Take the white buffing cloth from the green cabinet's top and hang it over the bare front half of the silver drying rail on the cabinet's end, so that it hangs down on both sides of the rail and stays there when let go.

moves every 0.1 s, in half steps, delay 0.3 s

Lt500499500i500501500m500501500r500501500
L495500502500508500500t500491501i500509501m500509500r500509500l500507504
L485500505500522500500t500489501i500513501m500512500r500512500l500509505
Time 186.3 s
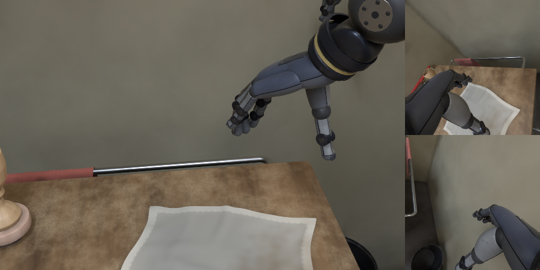C533 R570578470500600500423500563096t515488623i521606624m504606625r487607622l472604602e652571484 L526583378500600500577500437096t515512623i521394624m504394625r487393622l472396602e608542315

L479502504500530500500t500485501i500514501m500512500r500512500l501509504
L478504506500532500500t500487500i500512500m500512500r500512500l501510504
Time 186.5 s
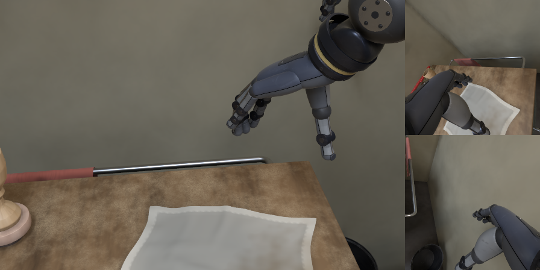C533 R570578470500600500423500563096t515488623i521606624m504606625r487607622l472604602e652571484 L526583378500600500577500436096t515511623i521396625m504394625r487394622l472396602e608542315

L480504507500532500500t500488500i500511500m500512500r500512500l500508503
L481504505500532500500t500487500i500511500m500512500r500512500l500513502
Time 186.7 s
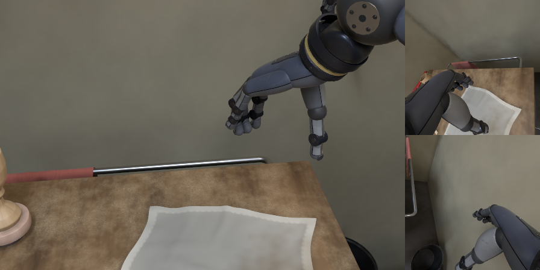C533 R570578470500600500423500563096t515488623i521606624m504606625r487607622l472604602e652571484 L524583378500600500570500429083t515503624i521405625m504403625r488403622l472403606e605541315

L481504505502532501500t500488500i500511500m500512500r500512500l500513500
L483506506500532500500t500496500i500502500m500501500r500506500l500506499
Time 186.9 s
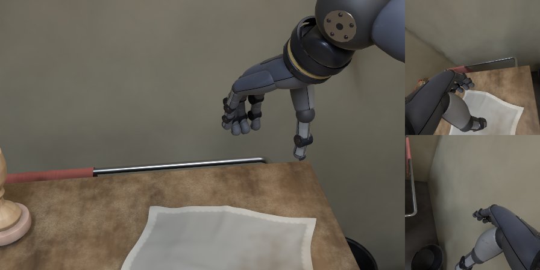C533 R570578470500600500423500563096t515488623i521606624m504606625r487607622l472604602e652571484 L522584379500600500561500421067t515494624i521413626m504410625r488410622l473408608e601539314

L480508507500532500500t501485498i500508499m500504499r500506500l500504499
L476512505500532500500t500498500i500503500m500504500l500502500
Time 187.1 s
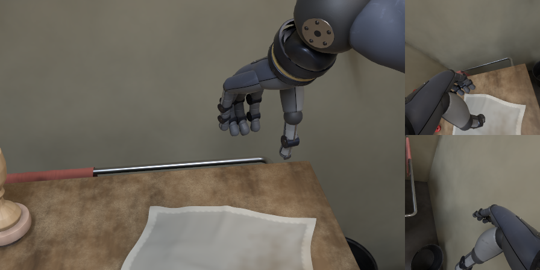C533 R570578470500600500423500563096t515488623i521606624m504606625r487607622l472604602e652571484 L520584380500600500551500414053t515487624i521420626m504418625r488418622l473417610e597537314

L474516507500532500500t500491498i500507499m500505499
L473520508500532500500t501481495i500512498m500509499
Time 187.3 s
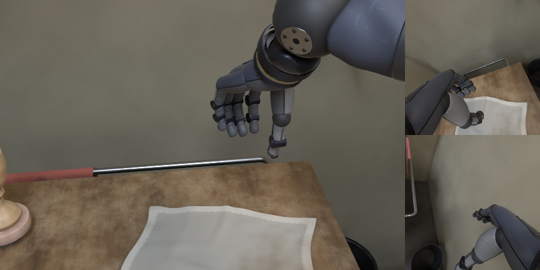C533 R570578470500600500423500563096t515488623i521606624m504606625r487607622l472604602e652571484 L518585380500600500540500408046t515483624i521422626m504420625r488422622l472421609e593536315

L473522508500532500500t500503500i500499500m500501500
L473524508500532500500t499509502
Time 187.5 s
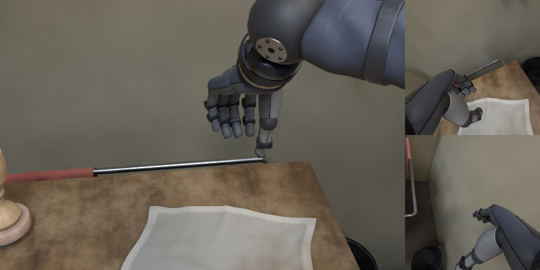C533 R570578470500600500423500563096t515488623i521606624m504606625r487607622l472604602e652571484 L515587381500600500528500404037t516477624i521427625m504424625r488425622l472423609e588534316

L474524507500530500500t499514503
L476522505501528503500
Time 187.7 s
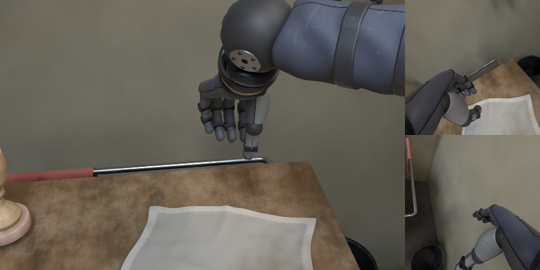C533 R570578470500600500423500563096t515488623i521606624m504606625r487607622l472604602e652571484 L512589382501600500516500401021t516467621i521434624m504428624r488425622l472423609e582533318

L485516505501520503500
L495508502500508500500
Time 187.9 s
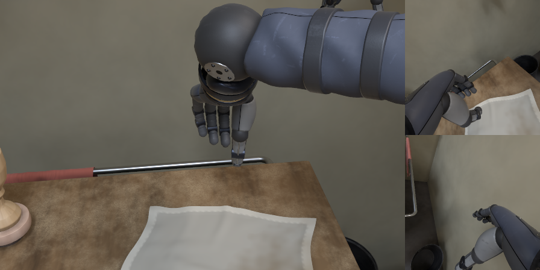C533 R570578470500600500423500563096t515488623i521606624m504606625r487607622l472604602e652571484 L509592383501600500504500400035t515477624i521428625m504426625r488425622l472423609e576533322

hold
hold
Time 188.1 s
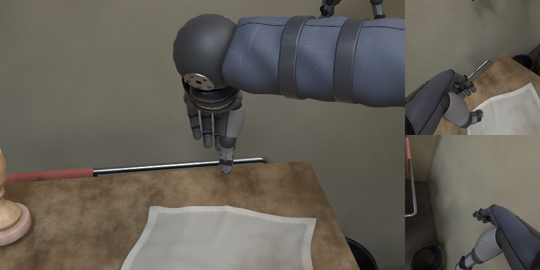C533 R570578470500600500423500563096t515488623i521606624m504606625r487607622l472604602e652571484 L506594383500600500494500400039t515480624i521426625m504426625r488425622l472423609e572534325

hold
R502504501 L499504502
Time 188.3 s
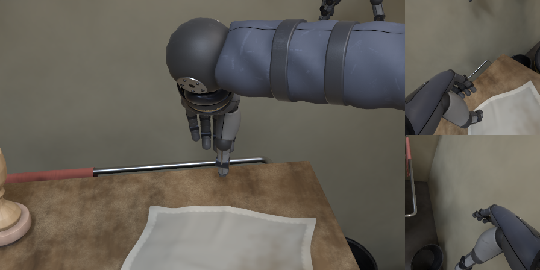C533 R570578470500600500423500563096t515488623i521606624m504606625r487607622l472604602e652571484 L506595383500600500493500400039t515480624i521426625m504426625r488425622l472423609e571535327

R500518500e500518500 L499518502e499512497
R500536500e500536500 L502536501e499528497
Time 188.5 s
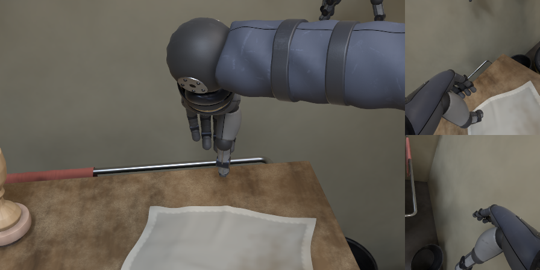C533 R570578470500600500423500563096t515488623i521606624m504606625r487607622l472604602e652571484 L506595383500600500493500400039t515480624i521426625m504426625r488425622l472423609e571535327

R500548500e503544499 L500548500e500542500
R500548500e504542500 L498546499e501544503
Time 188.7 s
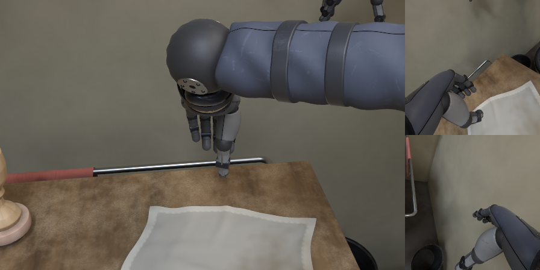C533 R570578470500600500423500563096t515488623i521606624m504606625r487607622l472604602e652571484 L506595384500600500493500400039t515480624i521426625m504426625r488425622l472423609e571535327

R500544500e502542501 L500544500e502542501
R502542501e500542500 L502540501e500542500
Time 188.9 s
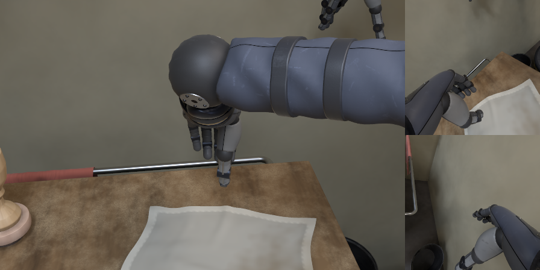C533 R570583470500600500423500563096t515488623i521606624m504606625r487607622l472604602e653575484 L506600383500600500493500400039t515480624i521426625m504426625r488425622l472423609e571538327

R502536501e497540501 L502536501e501540498
R500524500e494534500 L500524500e500530496
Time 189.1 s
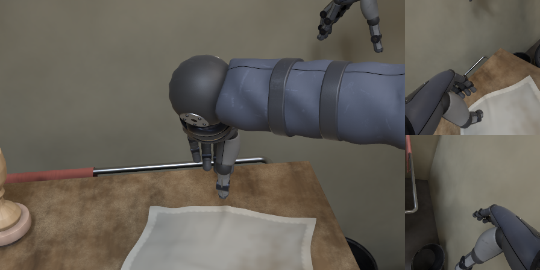C533 R570589470500600500423500563096t515488623i521606624m504606625r487607622l472604602e653579484 L506606383500600500493500400039t515480624i521426625m504426625r488425622l472423609e571543327

hold
hold
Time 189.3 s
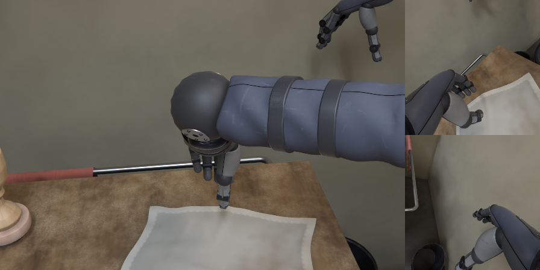C533 R570593470500600500423500563096t515488623i521606624m504606625r487607622l472604602e653584484 L506610383500600500493500400039t515480624i521426625m504426625r488425622l472423609e571548327

hold
hold
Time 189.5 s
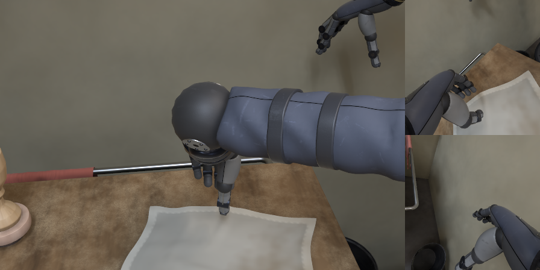C533 R570596470500600500423500563096t515488623i521606624m504606625r487607622l472604602e653588484 L506612383500600500493500400039t515480624i521426625m504426625r488425622l472423609e571551326

hold
L500522500
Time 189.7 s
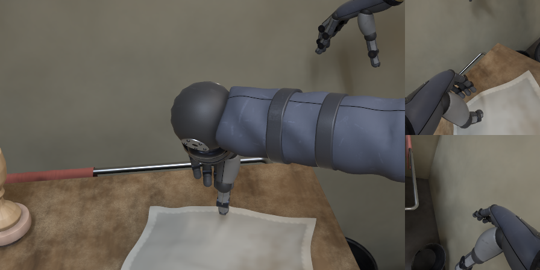C533 R570595470500600500423500563096t515488623i521606624m504606625r487607622l472604602e652588484 L506612383500600500493500400039t515480624i521426625m504426625r488425622l472423609e571551326

L503544499
L503550499
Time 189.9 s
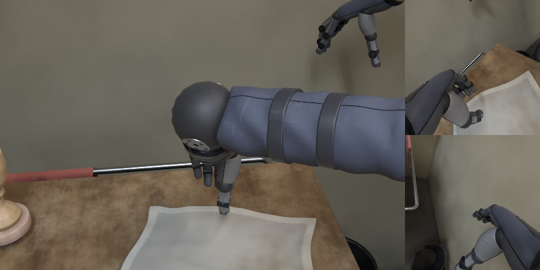C533 R570595470500600500423500563096t515488623i521606624m504606625r487607622l472604602e652588484 L506612383500600500493500400039t515480624i521426625m504426625r488425622l472423609e571551326

L503544499
L503534499
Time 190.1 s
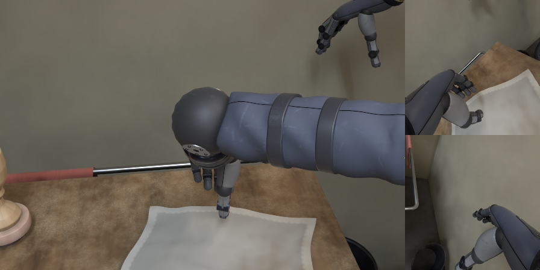C533 R570595470500600500423500563096t515488623i521606624m504606625r487607622l472604602e652588484 L506615383500600500493500400039t515480624i521426625m504426625r488425622l472423609e571552327

L503526499
L500514500
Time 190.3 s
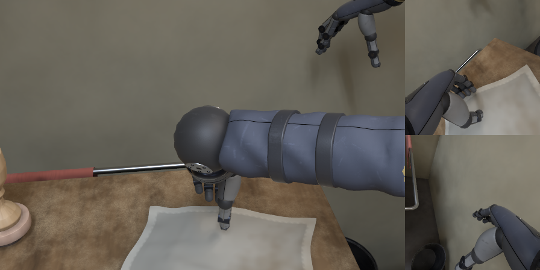C533 R570595470500600500423500563096t515488623i521606624m504606625r487607622l472604602e652588484 L506620383500600500493500400039t515480624i521426625m504426625r488425622l472423609e571555328

hold
hold
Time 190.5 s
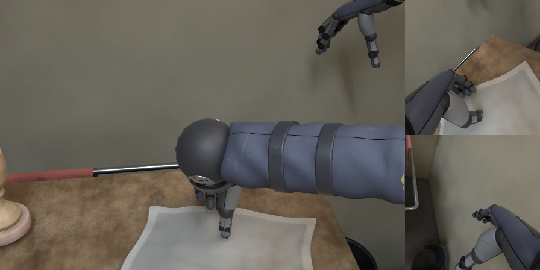C533 R570595470500600500423500563096t515488623i521606624m504606625r487607622l472604602e652588484 L507624383500600500493500400039t515480624i521426625m504426625r488425622l472423609e571557330

Li500499500
Lt500495500i500503500m500503501r500504500l500504500
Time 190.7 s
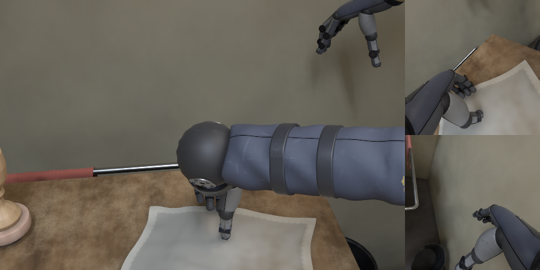C533 R570595470500600500423500563096t515488623i521606624m504606625r487607622l472604602e652588484 L507624383500600500493500400039t515481624i521427625m504426625r488425622l472423609e571558330

Li500504500m500504500r500505500l500505500
Lt500495500m500504500r500505500l500505500
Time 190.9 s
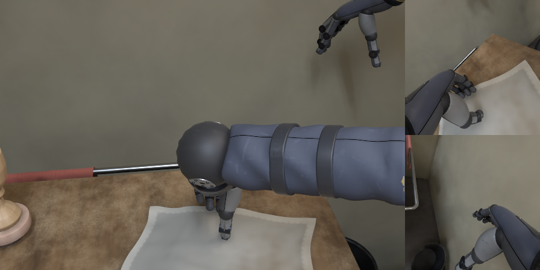C533 R570595470500600500423500563096t515488623i521606624m504606625r487607622l472604602e652588484 L507624383500600500493500400039t515481624i521427625m504426625r488425622l472423609e571558330

Lt500495500i500504500m500505500r500505500l500505500
Lt500495500i500504500r500505500l500505500
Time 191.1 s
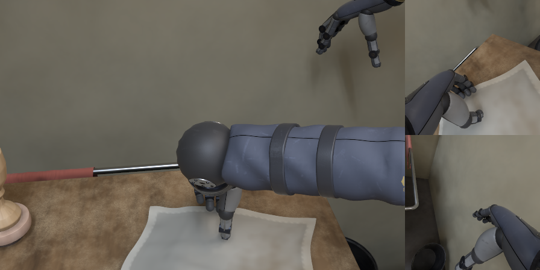C533 R570595470500600500423500563096t515488623i521606624m504606625r487607622l472604602e652588484 L507624383500600500493500400037t515480624i521427625m504427625r488427622l472425609e571558330

Lt500495500i500504500m500504500r500505500l500505500
Lt500494500i500504500m500505500r500505500l500505500
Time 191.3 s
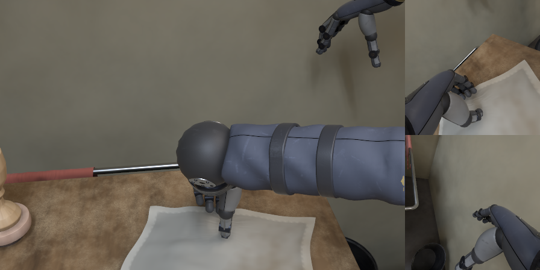C533 R570595470500600500423500563096t515488623i521606624m504606625r487607622l472604602e652588484 L506624383500600500493500400033t515478625i521430625m504430625r488430622l472429609e571558330

Lt500494500i500504500r500505500l500505500
Lt500494499i500504500m500504500r500505500l500505500
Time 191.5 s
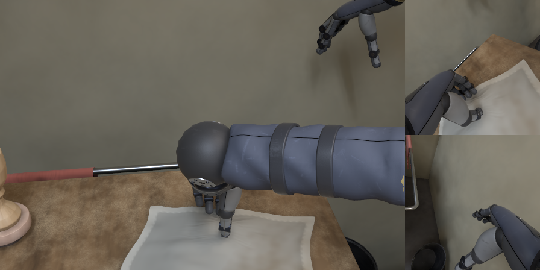C533 R570595470500600500423500563096t515488623i521606624m504606625r487607622l472604602e652588484 L506624383500600500493500400029t515476625i521432625m504432625r488434622l472432609e571558330

Lt500493499i500504500m500505500r500505500l500505500
Li500505500r500505500l500505500
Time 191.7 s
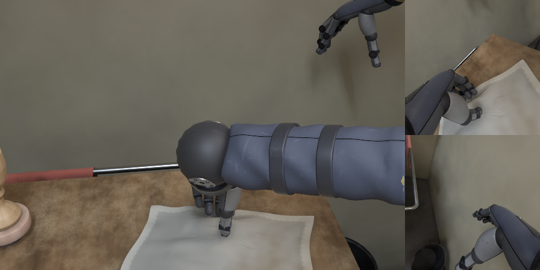C533 R570595470500600500423500563096t515488623i521606624m504606625r487607622l472604602e652588484 L506624383500600500493500400024t515474625i521434625m504435625r488437622l472435609e571558330

Lt500495500m500504500r500505500l500505500
Lt500496500i500505500m500504500r500505500l501505500
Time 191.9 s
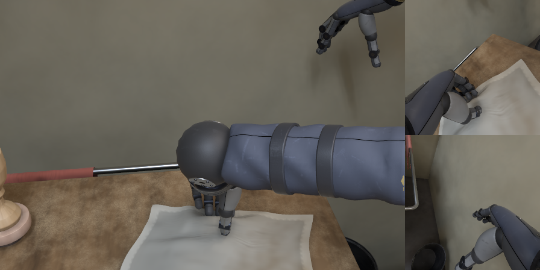C533 R570595470500600500423500563096t515488623i521606624m504606625r487607622l472604602e652588484 L506624383500600500493500400019t515471625i521436625m504437625r488440622l472438609e571558330

Lt500496500i500505500m500504500r500506500l501505500
Lt500495500i500505500m500504500r500506500l500505500
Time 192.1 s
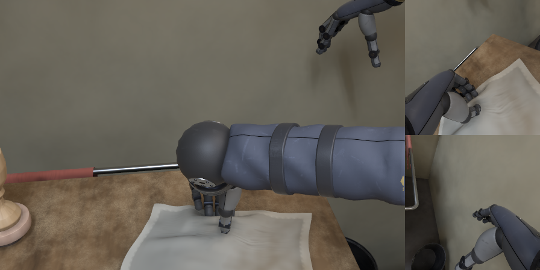C533 R570595470500600500423500563096t515488623i521606624m504606625r487607622l472604602e652588484 L506624383500600500493500400014t515468624i521439625m504440625r488443622l472441609e571558330

Lt500494500i500505500m500504500r500506500l500505500
Lt500494500i500506500m500504500l500505500
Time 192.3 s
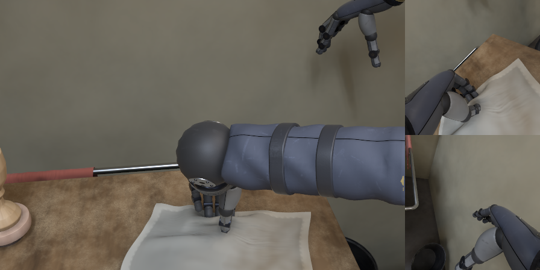C533 R570595470500600500423500563096t515488623i521606624m504606625r487607622l472604602e652588484 L506624383500600500493500400010t515467625i521441625m504443625r488446622l472444609e571558330

Lt501493499i500506499m500505500
Lt501497499i500507499m500505500
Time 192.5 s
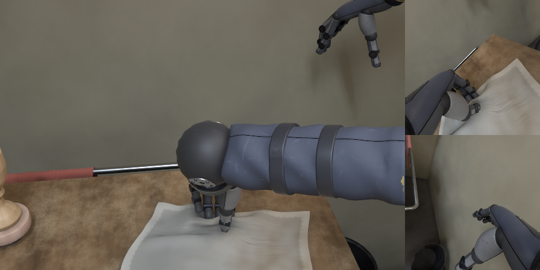C533 R570595470500600500423500563096t515488623i521606624m504606625r487607622l472604602e652588484 L506624383500600500493500400006t514465625i521444626m504445625r487450622l472447609e571558330

Li500503499m500506500
Lt500494499m500501499
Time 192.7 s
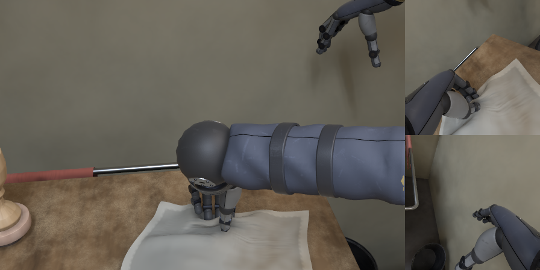C533 R570595470500600500423500563096t515488623i521606624m504606625r487607622l472604602e652588484 L506624383500600500493500400003t514464625i521446626m504446626r487452622l472450609e571558330

Lt502480493i499509496m500504497
Lt504466486i498515493m501507495
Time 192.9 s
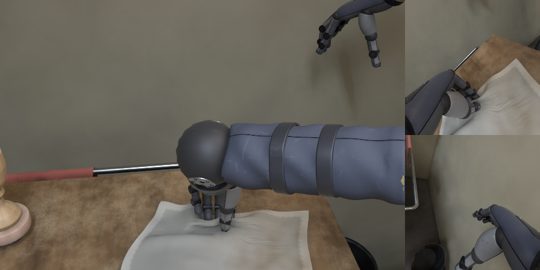C533 R570595470500600500423500563096t515488623i521606624m504606625r487607622l472604602e652588484 L506624383500600501493500400002t515465626i521447626m504448626r487452622l472451609e571558330

Lt505457478i498520490m501511494
hold
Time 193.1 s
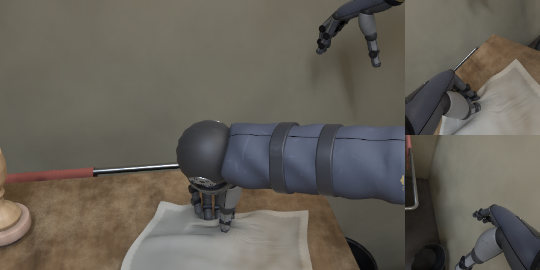C533 R570595470500600500423500563096t515488623i521606624m504606625r487607622l472604602e652588484 L506624384500600500493500400002t515466626i521449626m504449626r487453622l472452609e571558330

R499500502 L503500499
L501490498
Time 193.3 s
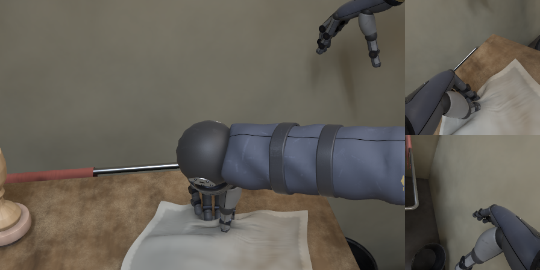C533 R570595470500600500423500563096t515488623i521606624m504606625r487607622l472604602e652588484 L506624383500600500493500400000t515464626i521449626m505449625r487453622l472452609e571558330

L499474502
L497456507
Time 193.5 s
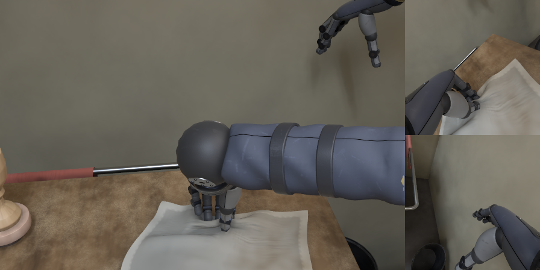C533 R570595470500600500423500563096t515488623i521606624m504606625r487607622l472604602e652588484 L506624383500600500493500400000t515463625i521448626m505448625r487453622l472452609e571558330

L494448521
L488448534
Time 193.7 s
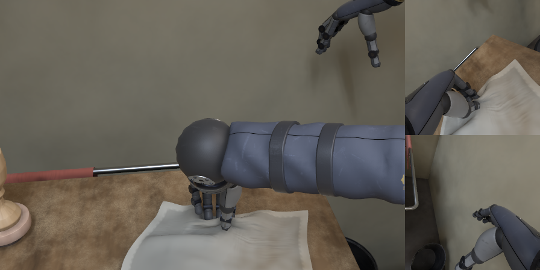C533 R570595470500600500423500563096t515488623i521606624m504606625r487607622l472604602e652588484 L506623383500600500493500400000t515462625i521447626m505448625r487453622l472452609e571557330

L485456537
L488468530
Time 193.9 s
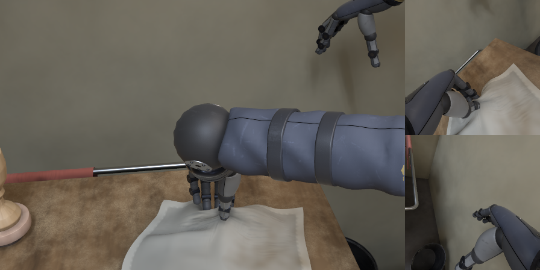C533 R570595470500600500423500563096t515488623i521606624m504606625r487607622l472604602e652588484 L506617384500600500493500400000t515462625i521447626m505448626r487453622l472452609e571555329

L494484515
hold
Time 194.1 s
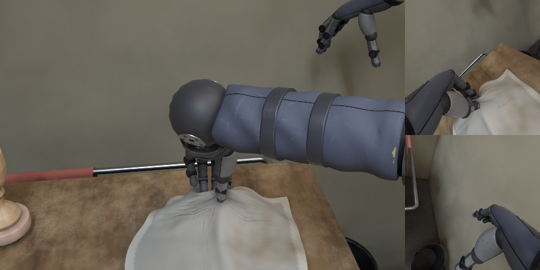C533 R570595470500600500423500563096t515488623i521606624m504606625r487607622l472604602e652588484 L505612388500600500493500400000t515462625i521447626m505448626r487453622l472452609e569554329

hold
hold
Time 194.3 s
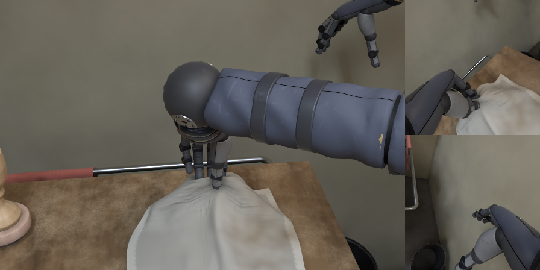C533 R570595470500600500423500563096t515488623i521606624m504606625r487607622l472604602e652588484 L503609391500600500493500400000t515462625i521447626m505448626r487453622l472452609e567553330

hold
hold
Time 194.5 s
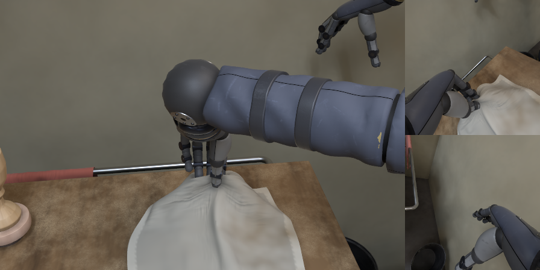C533 R570595470500600500423500563096t515488623i521606624m504606625r487607622l472604602e652588484 L503609391500600500493500400000t515462625i521447626m505448626r487453622l472452609e567553331

L492498520500496500500
L482498545500494500500
L473500567500490500500
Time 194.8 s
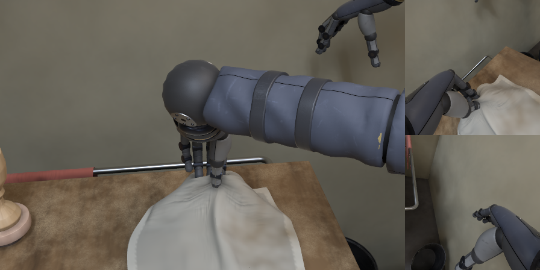C533 R570595470500600500423500563096t515488623i521606624m504606625r487607622l472604602e652588484 L503609391500600500493500400000t515462625i521447626m505448626r487453622l472452609e567553331

L468500580500488500500
L466500585500486500500
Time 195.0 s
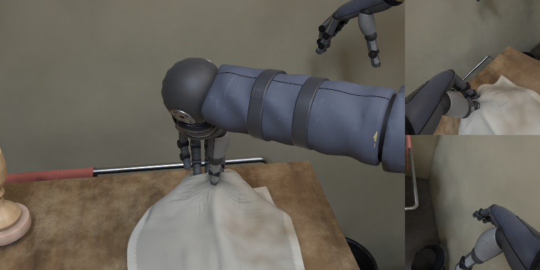C533 R570595470500600500423500563096t515488623i521606624m504606625r487607622l472604602e652588484 L502609394500600500495500400000t515462625i521447626m505448626r487453622l472452609e566553332

L465498587499486502500
L470498589499488502500
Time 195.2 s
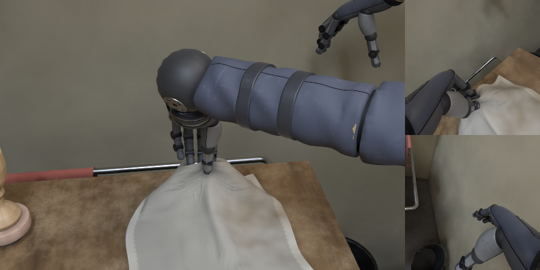C533 R570595470500600500423500563096t515488623i521606624m504606625r487607622l472604602e652588484 L499609402500600500499500400000t515462625i521447626m505448626r487453622l472452609e563556336

L474498591502490501500
L480498591502494501500
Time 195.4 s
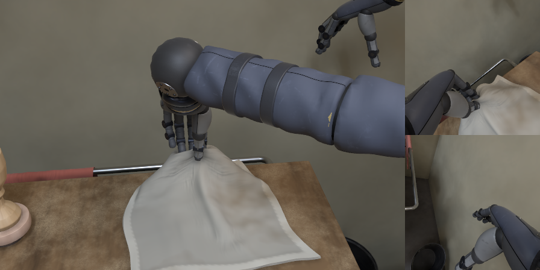C533 R570595470500600500423500563096t515488623i521606624m504606625r487607622l472604602e652588484 L495609411501600500504500400000t514462625i521447626m505448626r487453622l472452609e560558344

L487498592
L489504591
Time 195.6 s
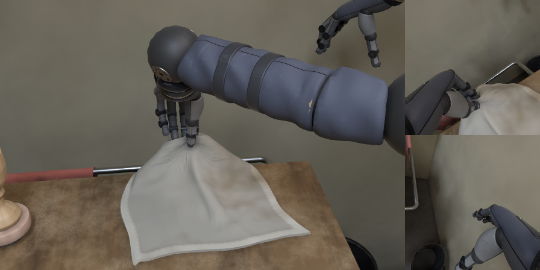C533 R570595470500600500423500563096t515488623i521606624m504606625r487607622l472604602e652588484 L492609421501600500508500400000t514462625i521447626m505448626r487453622l472452609e556560351

L491512587
L494522579
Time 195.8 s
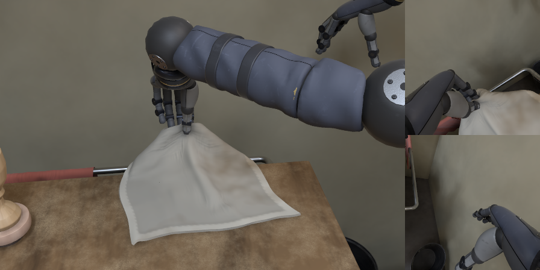C533 R570595470500600500423500563096t515488623i521606624m504606625r487607622l472604602e652588484 L490609431500600500510500400000t514462625i521447626m505448626r487453622l472452609e554562360

L495532571
L494542562
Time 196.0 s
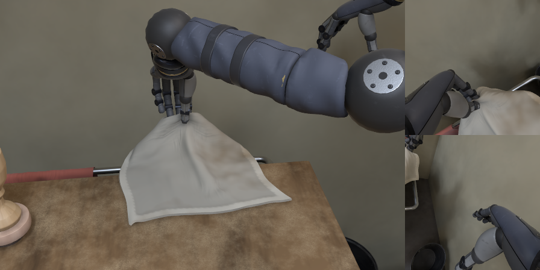C533 R570595470500600500423500563096t515488623i521606624m504606625r487607622l472604602e652588484 L488609441500600500510500400000t514462625i521447626m505448626r487453622l472452609e551562368

L495548556
L496554546499498502500
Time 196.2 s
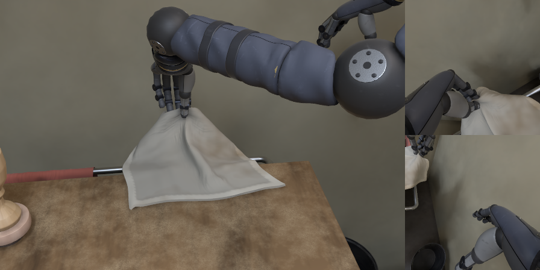C533 R570595470500600500423500563096t515488623i521606624m504606625r487607622l472604602e652588484 L488612449500600500510500400000t514462625i521447626m505448626r487453622l472452609e550563376

L497556535500498506500
L499554523502496512500
